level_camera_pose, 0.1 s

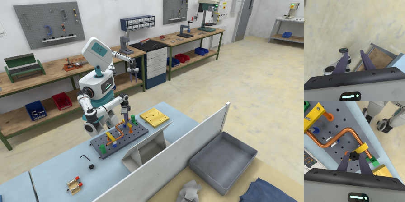R -245 1020 1197, 0 100 0, 8 0 100, 35. L -235 964 1876, 0 100 0, 99 0 -15, 50. Base. Camera 1147, -1 56 83, 100 2 0
R439755549500600500508500600035 L441741719500600500599500485050 B500500500

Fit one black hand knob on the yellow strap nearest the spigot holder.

R439756549500600500508500600000
